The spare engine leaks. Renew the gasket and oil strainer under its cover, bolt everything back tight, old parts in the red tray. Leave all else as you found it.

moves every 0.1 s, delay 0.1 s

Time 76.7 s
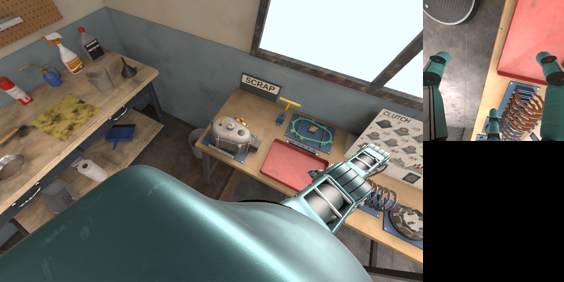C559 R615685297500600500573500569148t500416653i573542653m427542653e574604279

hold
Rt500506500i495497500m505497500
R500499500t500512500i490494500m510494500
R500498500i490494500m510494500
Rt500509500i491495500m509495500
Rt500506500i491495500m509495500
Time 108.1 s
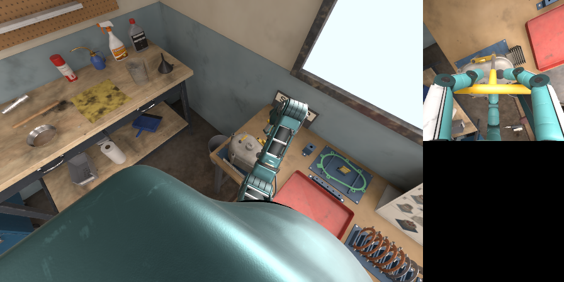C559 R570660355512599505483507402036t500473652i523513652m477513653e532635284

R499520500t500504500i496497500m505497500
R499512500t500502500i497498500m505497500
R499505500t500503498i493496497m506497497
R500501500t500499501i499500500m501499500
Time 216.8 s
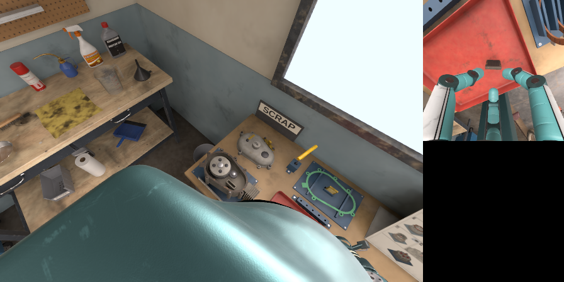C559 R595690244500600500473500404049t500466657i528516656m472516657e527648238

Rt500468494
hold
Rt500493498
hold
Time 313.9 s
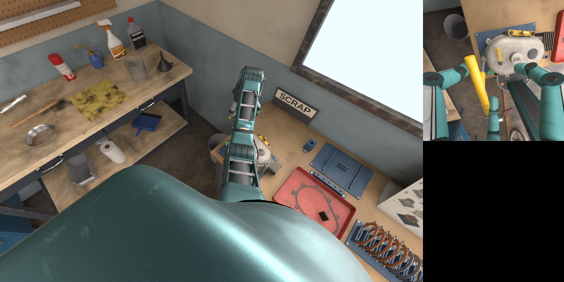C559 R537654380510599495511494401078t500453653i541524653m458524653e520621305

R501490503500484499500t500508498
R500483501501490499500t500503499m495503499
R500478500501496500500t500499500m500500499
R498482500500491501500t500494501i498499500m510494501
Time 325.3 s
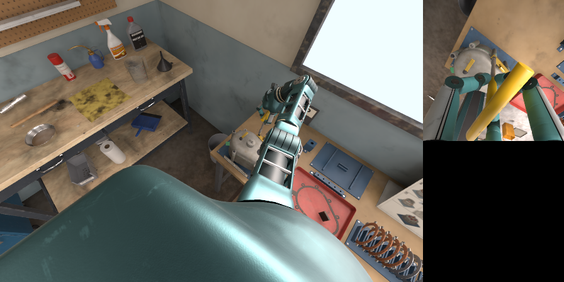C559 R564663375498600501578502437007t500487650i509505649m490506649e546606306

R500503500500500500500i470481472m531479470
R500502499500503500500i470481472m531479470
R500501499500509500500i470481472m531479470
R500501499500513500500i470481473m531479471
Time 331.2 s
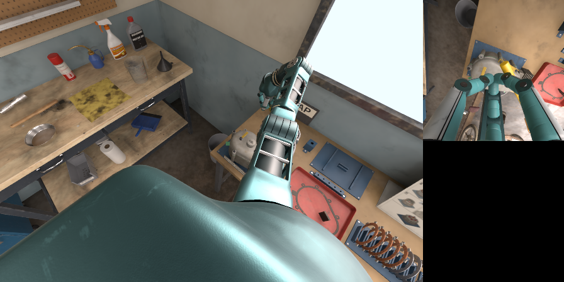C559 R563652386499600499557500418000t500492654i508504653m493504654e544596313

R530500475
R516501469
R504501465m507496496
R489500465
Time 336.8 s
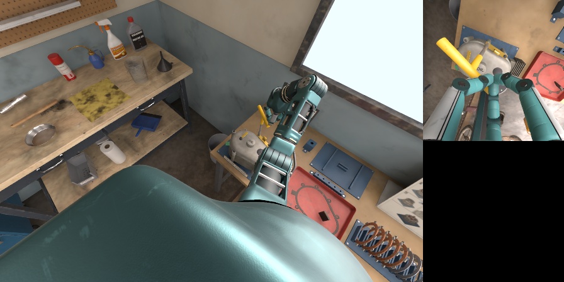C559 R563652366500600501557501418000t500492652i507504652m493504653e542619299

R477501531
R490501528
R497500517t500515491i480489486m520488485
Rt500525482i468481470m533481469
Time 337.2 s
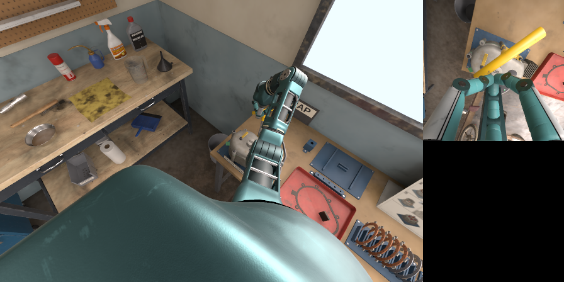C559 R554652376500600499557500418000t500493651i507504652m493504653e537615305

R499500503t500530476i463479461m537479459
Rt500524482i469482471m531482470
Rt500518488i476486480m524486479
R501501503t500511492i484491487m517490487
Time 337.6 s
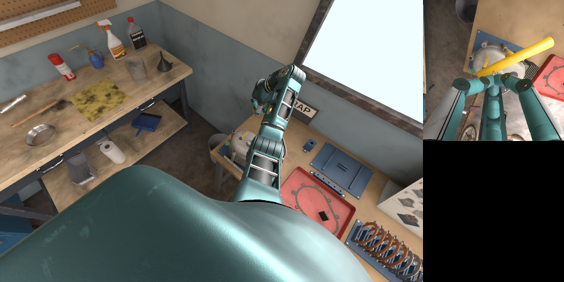C559 R553652377499600499557500418000t500495650i506503651m495503651e537614306

R503501509t500505496i491495494m509495494
R504498513t500498499i500500499m501500499
R502491509t500494502i503502502m496502502
R503484503501502500500t500486502i510506502m488507502
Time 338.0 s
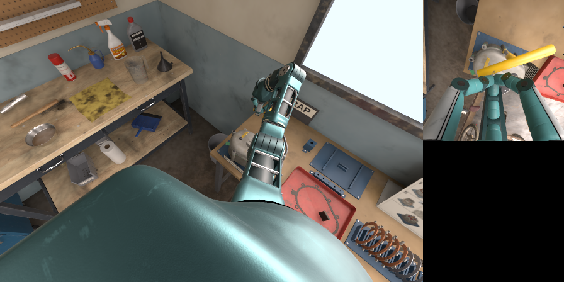C559 R554652380499600499557500418000t500494650i507504651m493504652e538611308

R516485503501510500500t500479502i514508501m484509501
R528489504500516500500t500480501i516509501m483510501
R522495502500512500500t500484500i516509500m484509500
R509498499t500486500i515509500m486508500
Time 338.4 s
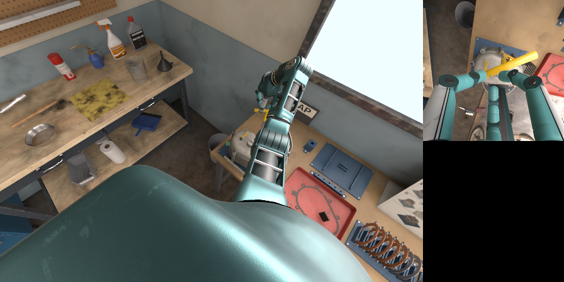C559 R560646381499600500547500412030t500474652i519511653m480512653e541608308

R501500499t500486500i515509499m486508499
Rt500485501i515509500m486508500
Ri510506500m490506500
Rt500495500m495503500
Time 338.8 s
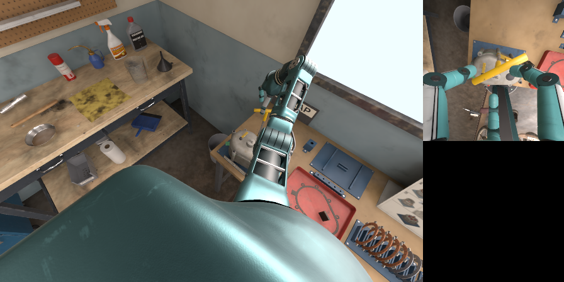C559 R562646381499600500543501410068t500457652i536521652m463521653e541607308

R501500502
R501501511
R501504518500500499500
R501512514i499500500
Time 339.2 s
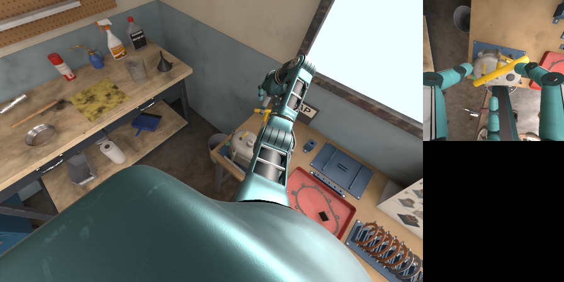C559 R562646383499600500543501410079t500452652i542524653m458524653e541605310

R500518506t500501501m501500500
R500520501
R500517497500503500500t500501500
R502510489500514500500
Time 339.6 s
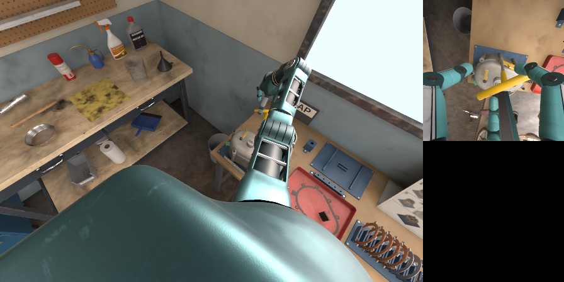C559 R562652386500600500543500410078t500452653i541524653m459524653e541602311

R503503484500525500500
R504500488500530500500
R504499496500531500500
R505500500500531500500m501499499
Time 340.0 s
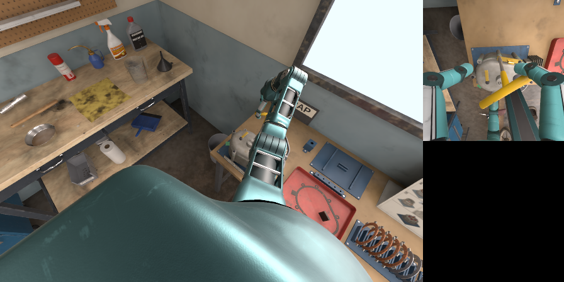C559 R563655382500600500515500401078t500453652i541524653m458524653e538612306

R505500500500528500500
R503500500500518500500
Rm504498499
Ri502501500
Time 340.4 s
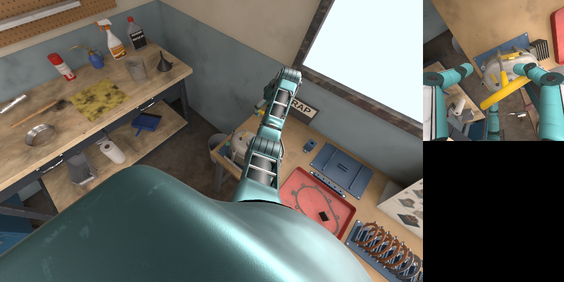C559 R565655382500600500480500402078t500453652i540523652m457525653e536614306

Rm505497499
R499499500500498500500t500497500i505503500m503498499
R497499500500487500500
R495498500500477501500t500498500i505503500
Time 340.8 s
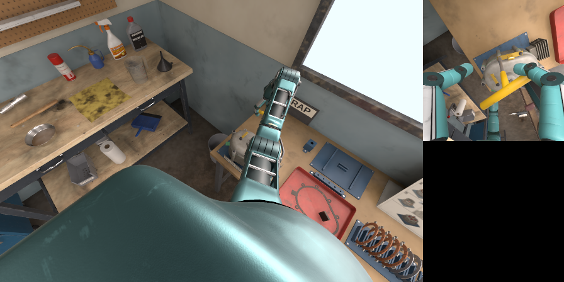C559 R565655382501600500481500402079t500453652i540523652m458524652e536614306

R496492500500477501500m501499500
R498486499500484500500i501500500m499501500
R499481500500492500500i499499500m498501501
R499480499500494500500t500502500i497498500m500500501
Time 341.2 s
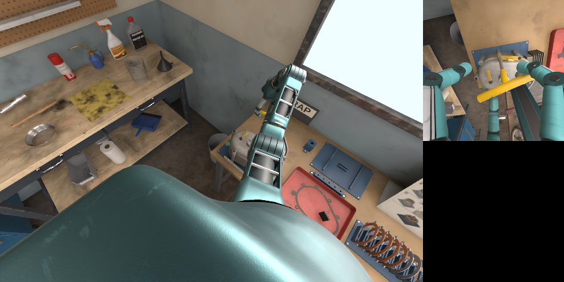C559 R564652382501600500509500400082t500451652i545526652m459523652e538612307

R500486494500485500500t500504500i496497500m505497500
R501495488500473500500t500512498i486492498m516491497
R502500485500467501500t500503500i497498500m503498500
R503501485500466501500t500498500i501501500m496502500
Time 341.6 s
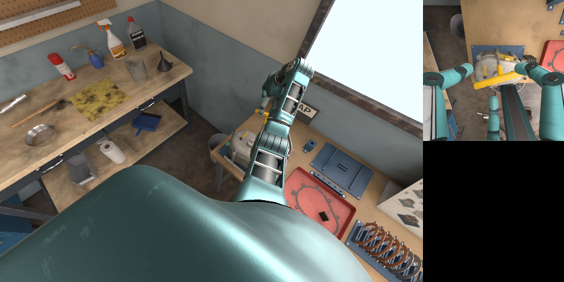C559 R563646379501600500531500405072t500455652i540523652m463521652e541610307

R502501486500466501500t500494501
R502500487500466500500
R501499487499466500500
R501502487499469500500
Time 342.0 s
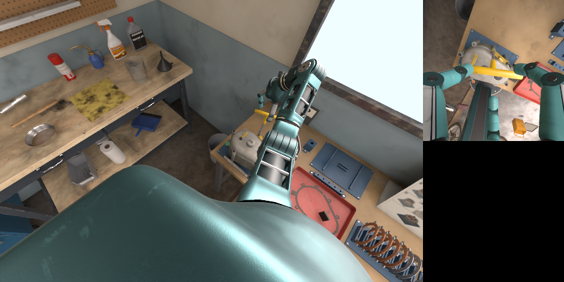C559 R564647374500600501573500431076t500453652i540523652m460523652e545608306

R501509492500481500500
R500517497
R500520499
R499518500500503500500
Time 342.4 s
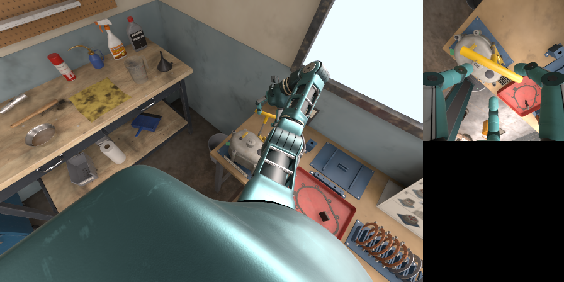C559 R564650370500600501590500455077t500453652i541524652m460523652e547606306

R497510501500513500500
R495503501500524500500
R494500501500529500500
R494500501500530500500
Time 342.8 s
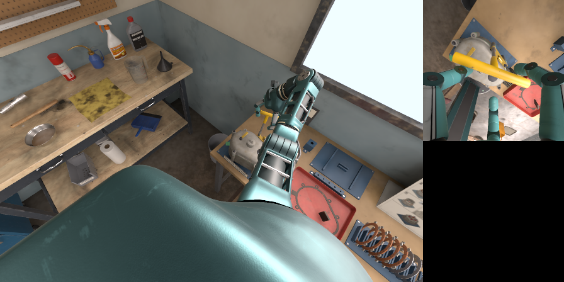C559 R563655370500600500580500441077t500453652i541524652m460523652e544611304

R495500502500531500500i498499500
R495500503500531500500i496498500
R495500504500531500500t500497500
R496500504500531500500i495497500
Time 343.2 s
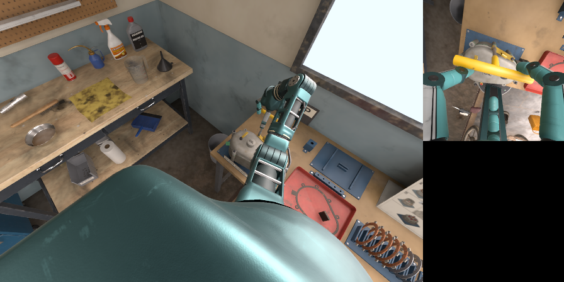C559 R561655371500600500549500413078t500455652i544526653m460523652e540618301

R497500504500531500500t500495501i494496500
R497500505500532499500i493496500
R497500505500532499500t500494501i492495500
R498500505500529500500i491495499
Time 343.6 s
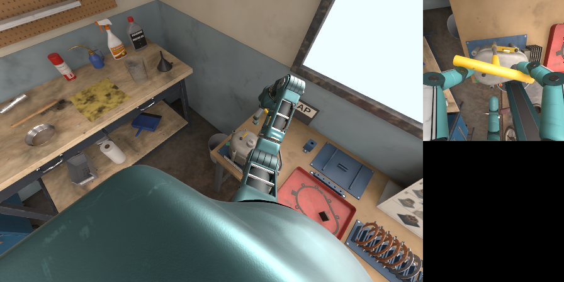C559 R559655373500600500509500400078t500455652i545526653m460523652e535622300

R500500503500519500500t500493501i490494499
Rt500493500i489494498
Ri489493498
Rt500492500i488493498
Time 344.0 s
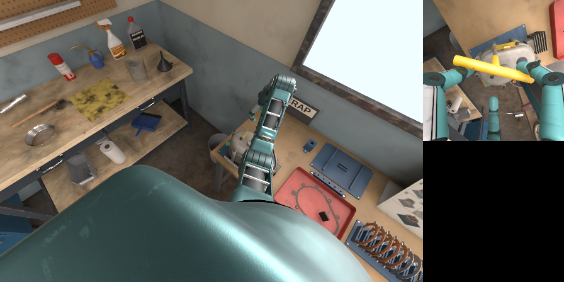C559 R558655374500600500484500401078t500455653i545526653m460523652e532623300

R501499500499500500500t500490500i490494498m497502500
R502499498499489500500t500489500
R503498496500478500500
R503492496500478500500t500492500i493496499
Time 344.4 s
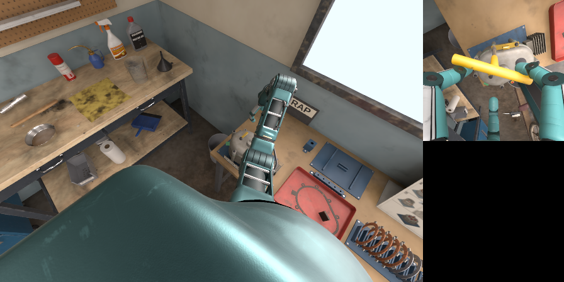C559 R559655373501600499491500400080t500450652i541524652m458524652e533622300

R502486497500485500500t500497500i497498500m500500501
R500481498500493501500t500500501i501501500m503499500
R500480500500495500500t500511500i493496499m513493499
R504486504500484498500t500503500i506503501m502499500
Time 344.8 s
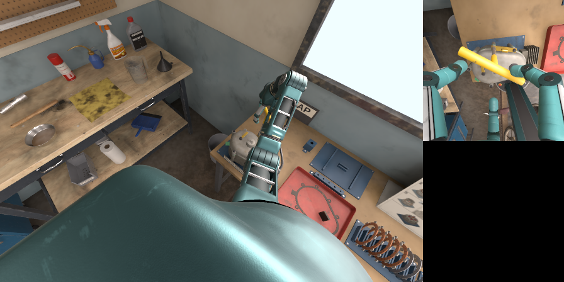C559 R559650372500600500515500401081t500443652i535520651m457525652e536620301

R508494507500471497500t500504499
R510500508500464496500t500504499i503502501m501500500
R511500509501463496500t500505500i504502500m497502500
R511499509501463496500i502501500m498501500
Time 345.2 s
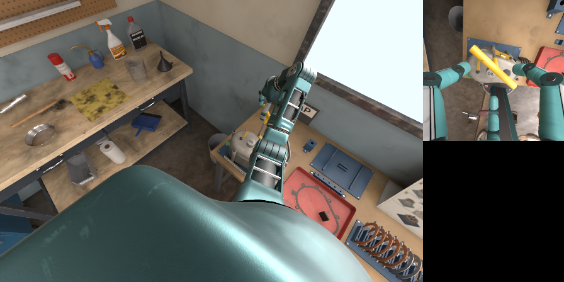C559 R562646375505600501548499412077t500449652i539522652m461523652e540614304

R510498508501463496500
R510499508501463496500
R509501508501466496500
R506509505501479497500
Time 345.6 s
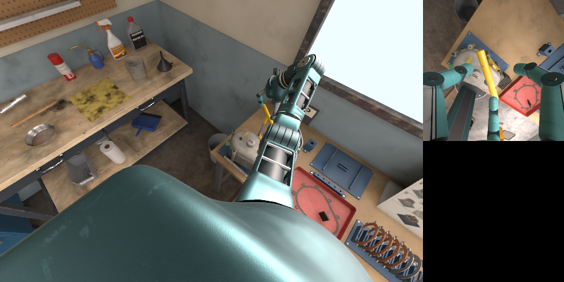C559 R567646378509599506586495449076t500453652i540523652m459523652e546602309

R502517502
R500520500500499500500
R500517499500503500500
R502510498500513500500
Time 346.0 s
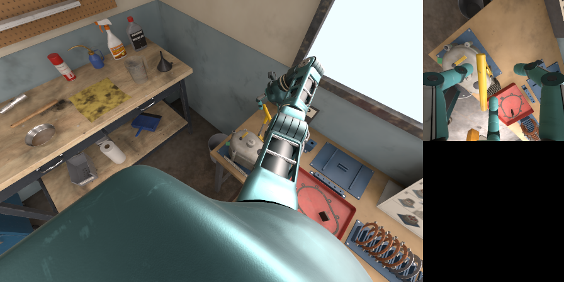C559 R568652379510599508594494466077t500453652i540523652m459523652e547596311

R503504496500523500500
R503500495500528500500
R502500495500530500500
R501500495500530500500
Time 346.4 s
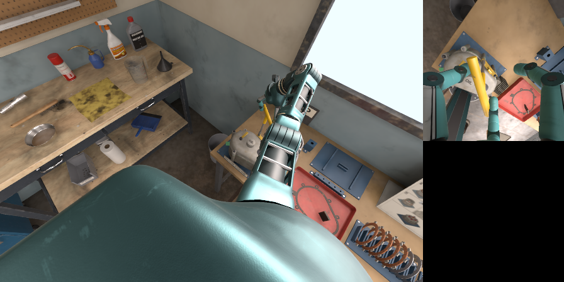C559 R569654378511599505581493442077t500451653i540523652m460523652e545605308

R499500496501531500500
R498500496501532500500t500507500m495503501
R497500497500532500500
R497500497500533499500t500509499m493504501
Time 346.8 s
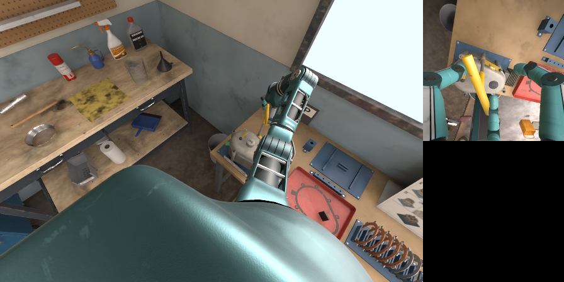C559 R570654376512599500552494415078t500447653i540523652m463521652e541613305

R497500497500533499500t500510499
R496500497501534499500t500511498m492505500
R496500498501534500500t500512499m491505500
R496500498500534500500t500513498
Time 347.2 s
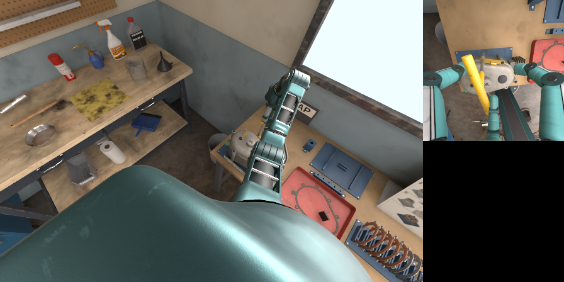C559 R569654373511599495514493401078t500448653i540523652m463521653e537617303

R495500499500532499500t500514498m490506500
R496500501500522499500t500515498m489506500
Rt500515499
Rt500516499m488507500
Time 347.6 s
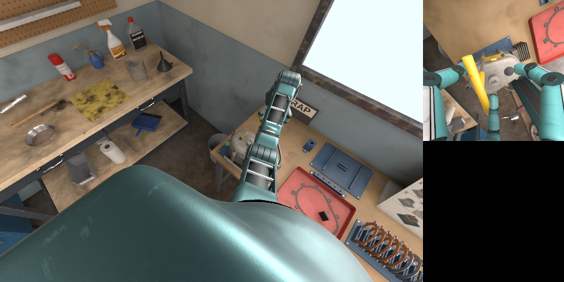C559 R568654372509599491480493402077t500449652i540523652m462522652e534619303

hold
R498500503500503499500t500514498i503502500m486508499
R499500504500492499500m485509499
R501499505500481500500i502501500
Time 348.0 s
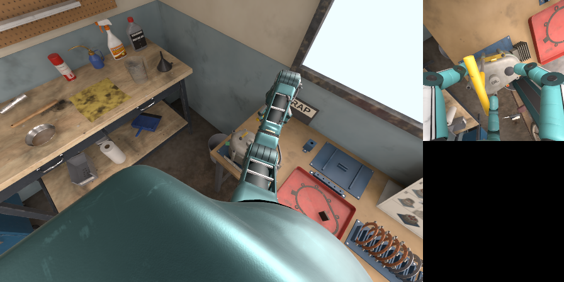C559 R568654372509599492481494402078t500451653i541523652m460523652e534619303

R501493505500481500500m487507499
R500486503500486500500t500504499
R500479501t500499500m498501500
R499479500500495500500t500495501i498499500m508495501
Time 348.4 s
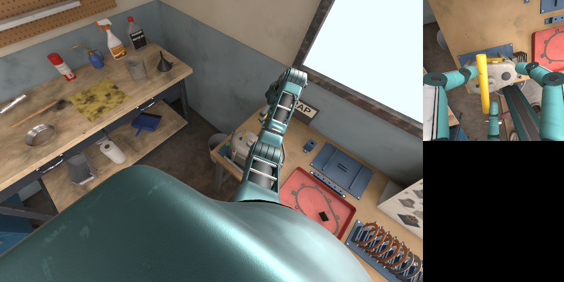C559 R569652373511599494506494400082t500462651i543525652m447531652e537617303

R495487502500483502500t500492501m512493501
R491496504499470504500t500493501m512493500
R489501505499463505500t500495501m507496500
R488501505500462505500
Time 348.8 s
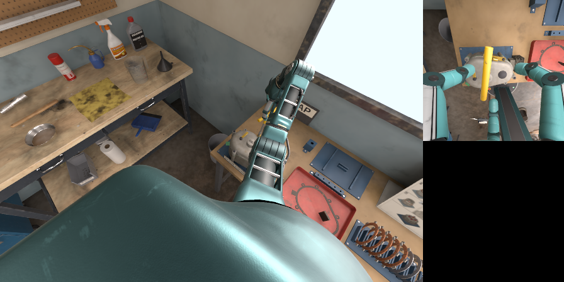C559 R567646375510599496530494405079t500455652i541524652m456525652e539613305

R488501505500461505500
R488500505500461504500
R488500505500462504500
R488503505499466504500
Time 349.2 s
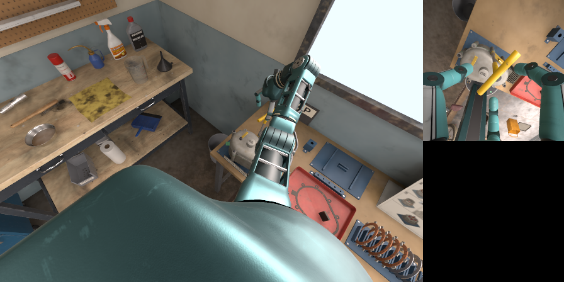C559 R562646377505600500576496435078t500453653i541524652m459524652e543605309

R493510504499479503500
R498517501
R500520499500499500500
R501517500500503500500
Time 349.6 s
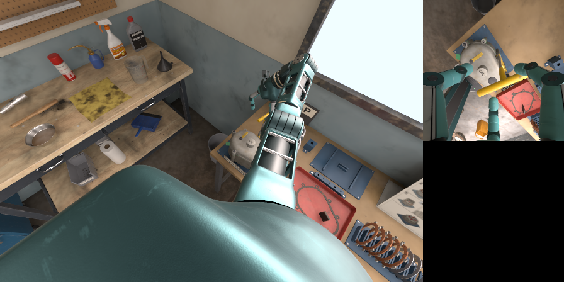C559 R558650378500600500593499463078t500453653i541524652m459524652e545595313

R501510502500513500500
R503503504501524500500
R503500505501529500500
R504500505500530500500
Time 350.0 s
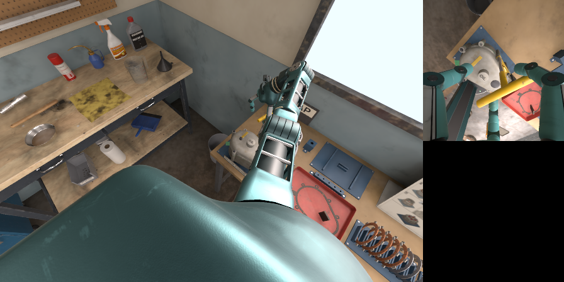C559 R559655379501600500585499448078t500453653i541524652m459524652e544600311

R504500505500530500500
R503500503500528500500m506497500
R501500499500520501500i507504501m511494500
Ri509505502m514492500
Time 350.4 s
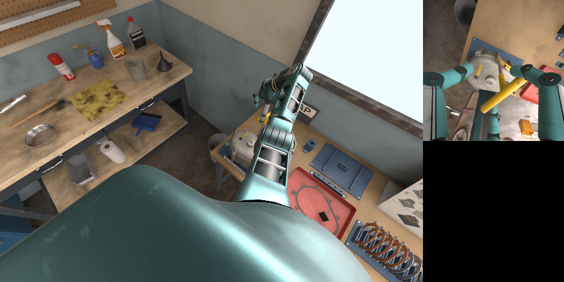C559 R561655381501600500560500420080t500453653i534520651m449529653e541607308

Ri510506502m516490499
Ri511507502m518490499
R498501498499508501500i512507501m519489498
R499501498499515501500i513507501m521488498
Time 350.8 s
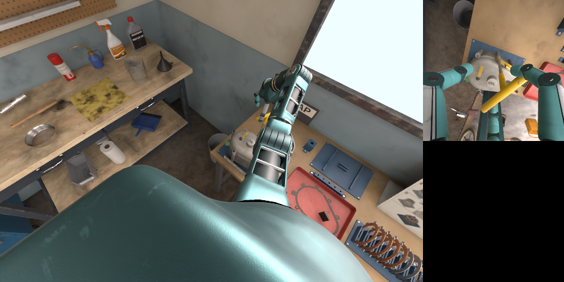C559 R561655381501600501557500418080t500453653i536521652m450529653e541607308

R500501499499521501500i513508500m522487497
R501501500499524501500i513508500m522487496
R501501500500523501500i513508500m523487496
R500500499500518501500i513508500m524486495
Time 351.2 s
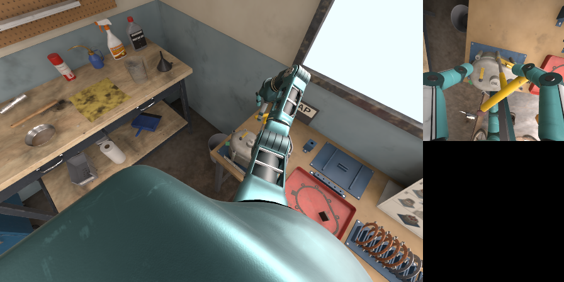C559 R562655382501600500543499410080t500453653i538522653m453527653e540609307

R498500498i516509500m527484495
Ri518511500m530483494
Ri520511500m532482494
R497500497499509502500t500498500i523513499m531482494
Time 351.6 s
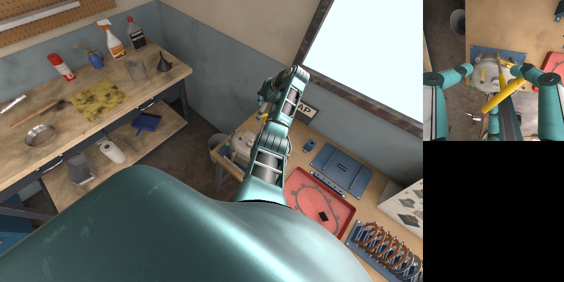C559 R562655382502600501539500408080t500453653i535520652m450529652e539610307

R495500496499495502500i524514499m532482493
R493499495499484501500t500498500i524514499m532482493
R495493496500484501500i521512499m528484493
R500485500500490501500
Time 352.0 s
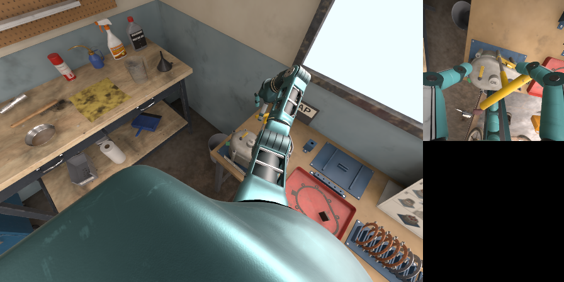C559 R561655381501600500555499416081t500451653i547527652m462522652e541608308

R503476502500497501500i507504499m515491494
R504473501501503500500t500503500i503502500m510494498
R505483495500513500500t500509500i490494501m499500501
R507495488499522500500t500512500i488493501m490506504
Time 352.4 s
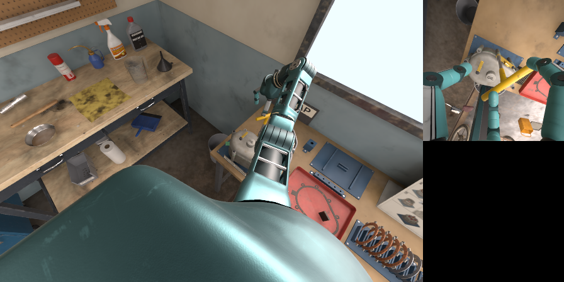C559 R560648380500600501563500422079t500451653i559534652m477513648e542605309

R509499486500526500500t500512500i489493500m490506503
R509500487500524500500t500512500i490494500
R506500491500515500500t500511500i490494500
Rt500506500i489494500
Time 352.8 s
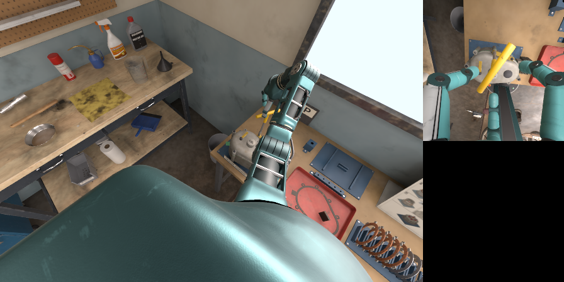C559 R564646375500600500534500406067t500465653i547527652m467519652e541613304

Rt500504500i490494500
R500500501t500501500i490494500
Ri490494500
Ri490494500
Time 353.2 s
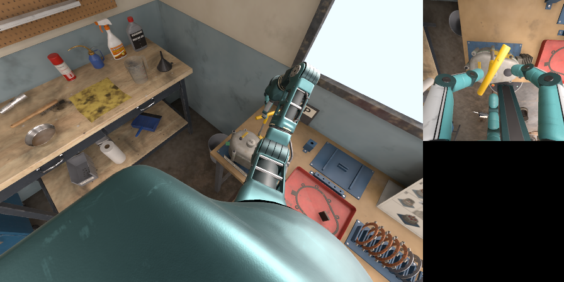C559 R564646374500600500530500405054t500472653i535520652m467519652e541614304

Rt500505499i495497499m506496499
Rt500517493i483490492m522488492
Rt500499500i497499500m503498500
Rm501499502
